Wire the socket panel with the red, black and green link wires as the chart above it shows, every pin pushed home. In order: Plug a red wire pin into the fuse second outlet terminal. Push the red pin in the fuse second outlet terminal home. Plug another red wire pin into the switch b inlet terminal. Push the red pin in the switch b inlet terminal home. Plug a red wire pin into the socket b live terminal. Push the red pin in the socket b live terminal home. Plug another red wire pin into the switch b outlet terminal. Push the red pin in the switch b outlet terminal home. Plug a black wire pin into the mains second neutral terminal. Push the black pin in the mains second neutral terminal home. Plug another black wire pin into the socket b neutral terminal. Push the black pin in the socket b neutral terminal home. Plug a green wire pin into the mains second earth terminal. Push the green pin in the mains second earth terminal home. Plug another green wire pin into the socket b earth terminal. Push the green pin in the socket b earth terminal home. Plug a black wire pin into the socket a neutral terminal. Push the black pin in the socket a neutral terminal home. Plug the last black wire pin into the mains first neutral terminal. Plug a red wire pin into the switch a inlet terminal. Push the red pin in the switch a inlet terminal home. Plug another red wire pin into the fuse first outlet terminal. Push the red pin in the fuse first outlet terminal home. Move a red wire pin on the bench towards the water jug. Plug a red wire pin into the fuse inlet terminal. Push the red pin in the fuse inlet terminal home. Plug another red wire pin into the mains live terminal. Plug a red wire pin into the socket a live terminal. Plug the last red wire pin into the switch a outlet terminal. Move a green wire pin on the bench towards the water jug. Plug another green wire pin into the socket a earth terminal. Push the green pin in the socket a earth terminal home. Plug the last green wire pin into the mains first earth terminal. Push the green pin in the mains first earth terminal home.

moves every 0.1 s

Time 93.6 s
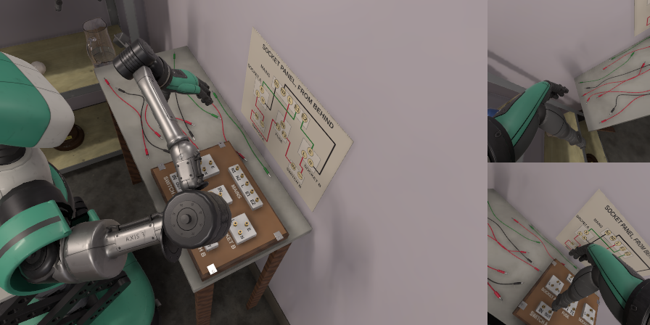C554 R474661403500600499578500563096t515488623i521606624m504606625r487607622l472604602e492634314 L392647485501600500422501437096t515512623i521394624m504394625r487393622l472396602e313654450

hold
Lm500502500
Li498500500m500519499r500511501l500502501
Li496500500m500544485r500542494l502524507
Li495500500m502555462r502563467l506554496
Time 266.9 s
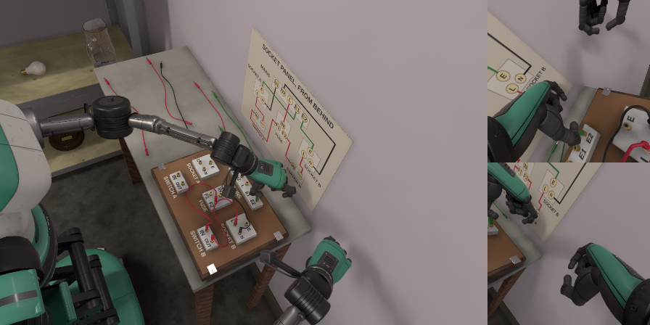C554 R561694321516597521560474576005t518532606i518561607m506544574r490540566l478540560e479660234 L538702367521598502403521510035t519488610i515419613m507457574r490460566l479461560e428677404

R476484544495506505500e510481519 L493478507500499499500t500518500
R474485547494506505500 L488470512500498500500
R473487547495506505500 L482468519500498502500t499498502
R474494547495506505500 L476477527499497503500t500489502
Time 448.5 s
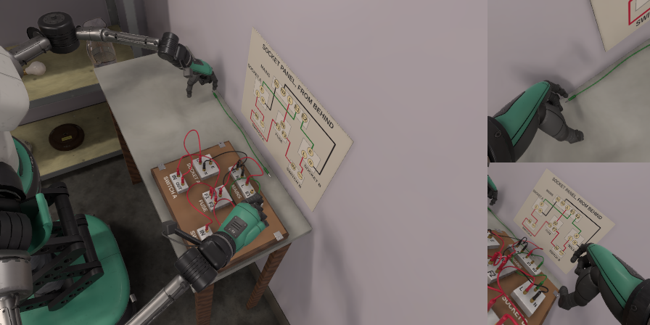C554 R521684338535583543550445567036t515512612i515582613m506543574r490540567l479539559e429673249 L482713475500600497413499451055t515501625i515406625m506457574r490460566l479461560e376669475

R513497488506495500500
R505499495503498500500
R501499499
hold
hold
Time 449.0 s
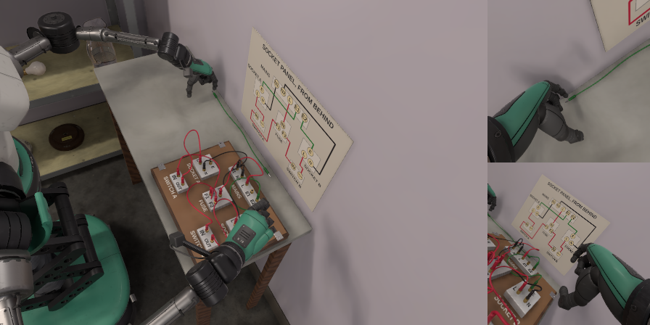C554 R523684336533582547548443566036t515512612i515582613m506543574r490540567l479539559e430673249 L482713475500600497413499451055t515501625i515406625m506457574r490460566l479461560e376669475

hold
hold
L502501501
L504503502
R500500500 L506506503
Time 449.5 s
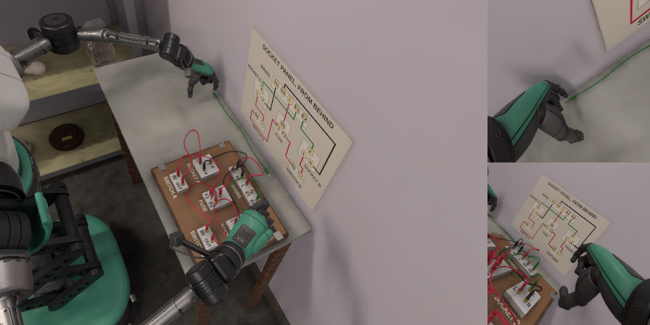C554 R523684336533582547548443566036t515512612i515582613m506543574r490540567l479539559e430673249 L483714475500600497413498451055t515501625i515406625m506457574r490460566l479461560e376669475

L508508504
L507509503
L505508503
L503507502501500500500
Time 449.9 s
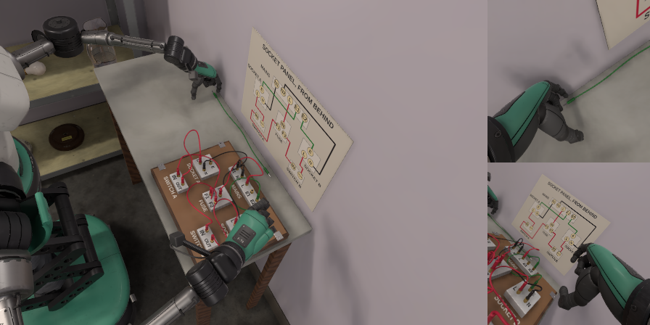C554 R523684336533582547548443566036t515512612i515582613m506543574r490540567l479539559e430673249 L485717477500600497413498451055t515501625i515406625m506457574r490460566l479461560e379671473

L502507501
L500507500
L499507500
L499505500
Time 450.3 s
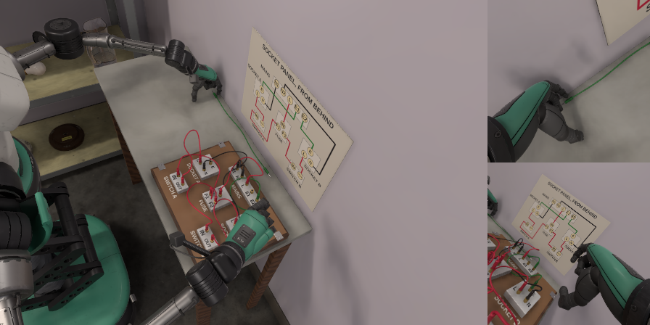C554 R523684336533582547548443566036t515512612i515582613m506543574r490540567l479539559e430673249 L486721477500600498413499451055t515501625i515406625m506457574r490460566l479461560e379672473

L500503500
L500501500
hold
hold
L498501499
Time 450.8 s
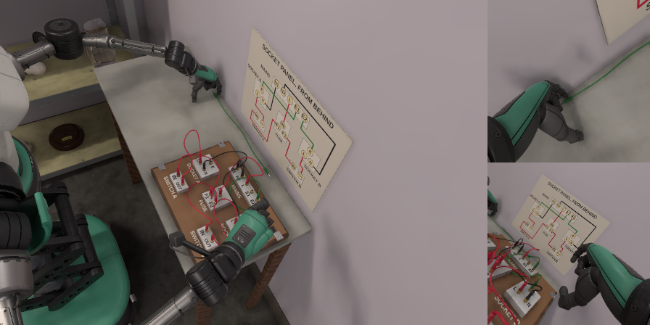C554 R523684336533582547548443566036t515512612i515582613m506543574r490540567l479539559e430673249 L486721477500600498413499451055t515501625i515406625m506457574r490460566l479461560e379672473

L496501498
L493501496
L490500495i501502501e492497505
L485500492e488496507
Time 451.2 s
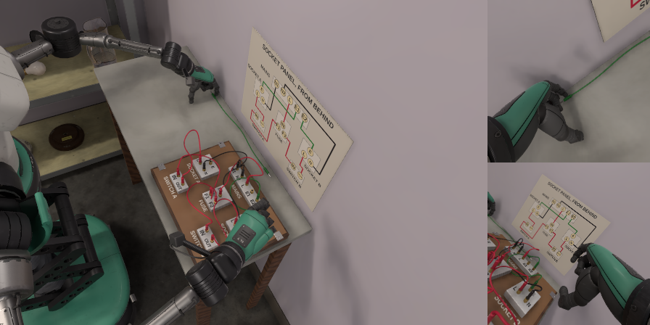C554 R523684336533582547548443566036t515512612i515582613m506543574r490540567l479539559e430673249 L483721475500600498413499451056t515501625i515403625m506457574r490460566l479461560e377672474

L481500491i501504501
L479500489i500504501
L478500489
L483498491
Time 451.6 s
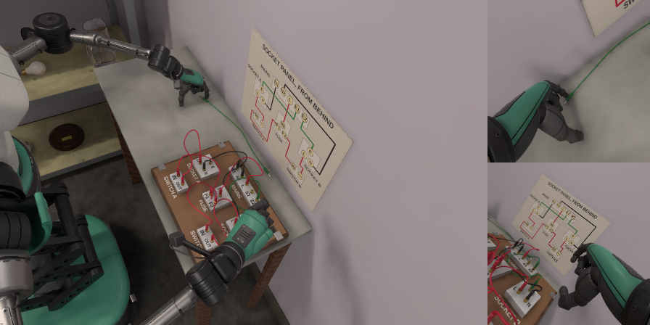C554 R523684336533582547548443566036t515512612i515582613m506543574r490540567l479539559e430673249 L474721470500600498413500451055t515501625i515405626m506457574r490460566l479461560e370671478

L489495494499500501500i500503500
L496493497i500501500
L500492500i500499500
L502494501
